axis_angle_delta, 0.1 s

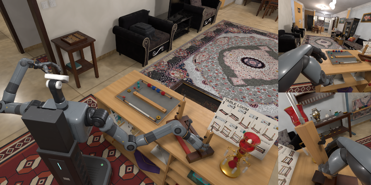R 88 -918 179, 39 -72 -58, -88 -48 0, 24, tips 16 25 123, 25 66 125, 6 66 125, -14 43 56. L 430 253 360, -23 -71 -66, -88 45 -18, 55, tips 17 -11 124, 27 -83 125, 6 -83 125, -16 -83 121. Base. Camera -656 -568 1223, 74 10 -66, 15 -99 2

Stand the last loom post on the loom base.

right position: 0.0 0.0 -1.2; rotation: -0.78 0.54 -0.31 0.1; gripper: 0.9; thumb: 0.3 2.7 -0.9; index: -0.1 -1.5 -0.5; middle: 0.0 -1.2 -0.5; ring: 0.0 0.0 0.0
left position: 0.0 0.0 0.0; gripper: 5.6; thumb: 0.0 0.0 0.0; index: 0.0 0.0 0.0; middle: 0.0 -0.1 0.0; ring: 0.0 -0.1 0.0
base: 0.0 0.0 0.0
